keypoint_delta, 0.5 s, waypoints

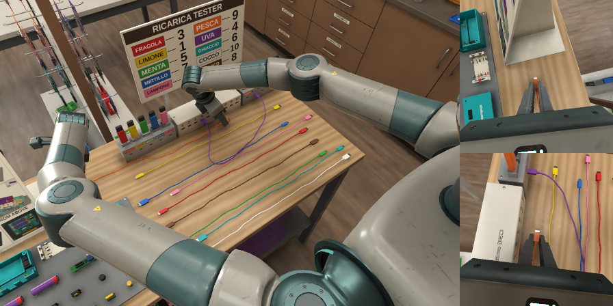R -15 844 785, 33 92 22, 54 0 -84, 15. L -498 843 491, -34 92 -19, -49 0 87, 11. Base. Camera 876, 1 80 60, 100 -1 0

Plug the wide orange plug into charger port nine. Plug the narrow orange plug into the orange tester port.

R523435485473501510469501546 L564407504502500525478500539 B500500500
